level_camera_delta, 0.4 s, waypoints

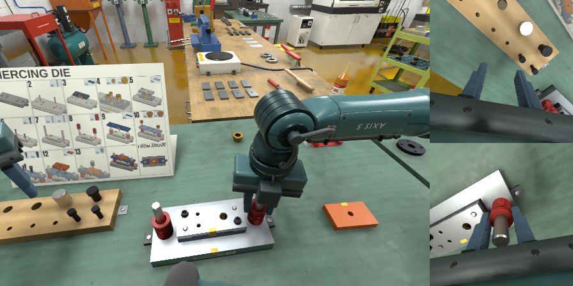R 87 348 217, 0 100 2, 99 0 -11, 33. L -339 277 188, -1 100 0, 79 0 61, 44. Base. Head -8 40. Camera 427, 0 64 77, 100 0 0

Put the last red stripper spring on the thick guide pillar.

R500504499499500500467 L500500500500500500500 B500500500 E501500
